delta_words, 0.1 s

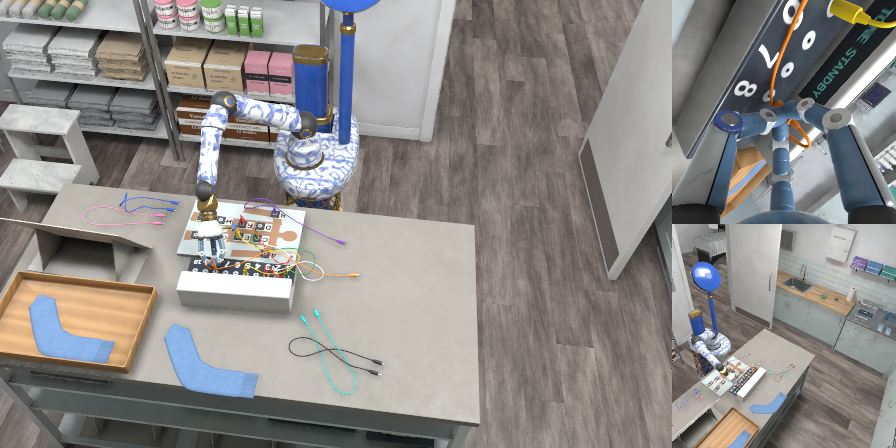R -400 1708 1262, 11 69 -71, 7 -72 -69, 1, tips 0 -5 142, 10 1 144, -10 1 144. Base. Camera 1796, 1 76 65, 100 -1 0

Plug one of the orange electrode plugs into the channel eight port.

R down 1 away 1 open 17t500515490i472489479m528489479 B500500500
